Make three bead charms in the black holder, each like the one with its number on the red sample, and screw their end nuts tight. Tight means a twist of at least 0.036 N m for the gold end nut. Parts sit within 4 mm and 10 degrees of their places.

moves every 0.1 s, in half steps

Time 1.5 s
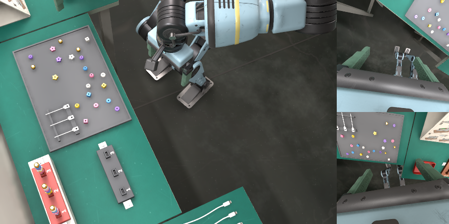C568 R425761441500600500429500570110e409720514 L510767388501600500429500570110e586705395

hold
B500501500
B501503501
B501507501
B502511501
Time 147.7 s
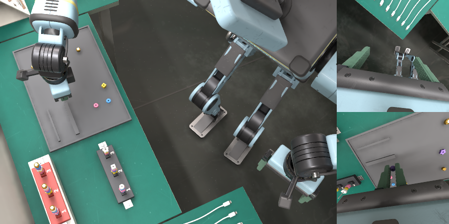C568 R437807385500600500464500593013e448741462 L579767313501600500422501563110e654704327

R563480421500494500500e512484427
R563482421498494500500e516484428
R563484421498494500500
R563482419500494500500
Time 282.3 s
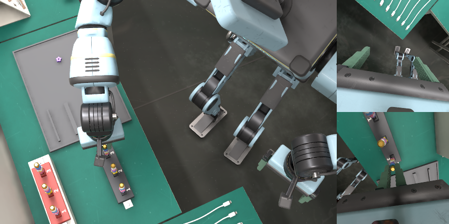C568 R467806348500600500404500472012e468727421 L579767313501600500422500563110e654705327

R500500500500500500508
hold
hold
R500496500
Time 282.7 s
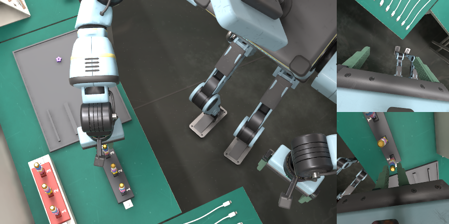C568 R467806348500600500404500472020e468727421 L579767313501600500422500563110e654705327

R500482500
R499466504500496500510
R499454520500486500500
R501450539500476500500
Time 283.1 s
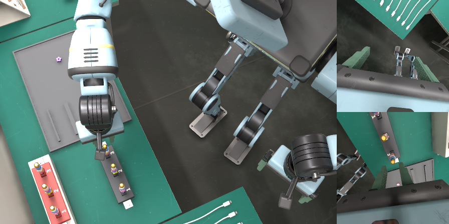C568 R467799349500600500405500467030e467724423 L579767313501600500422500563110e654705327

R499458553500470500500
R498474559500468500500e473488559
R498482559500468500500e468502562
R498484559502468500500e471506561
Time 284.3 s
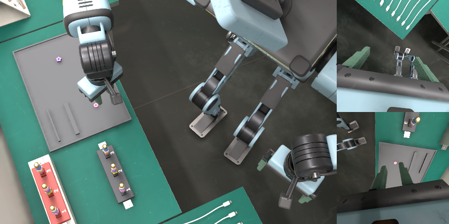C568 R467788378500600500431500428030e455723453 L579767313501600500422500563110e654705327

hold
hold
hold
hold
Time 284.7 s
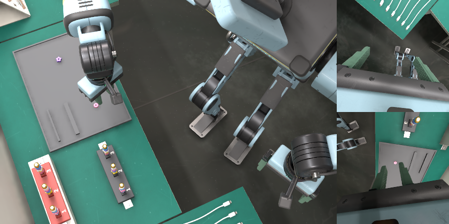C568 R467788378500600500431500428030e455723453 L579767313501600500422500563110e654705327

done
